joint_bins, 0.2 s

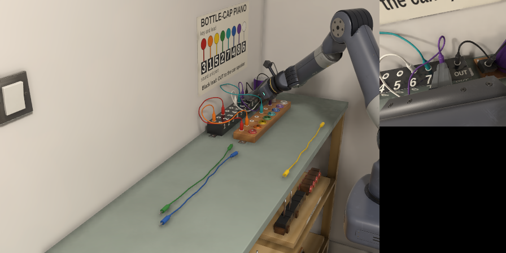R joints 38 49 77 93 28 -120, 651 -335 879, 86 -9 -50, -2 -99 14, 0. Torso joints 398. Base. Camera 30 1211 1467, 46 -80 -40, -87 -49 -2

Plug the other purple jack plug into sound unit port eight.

128 128 127 122 128 135 1 128 128 128 128
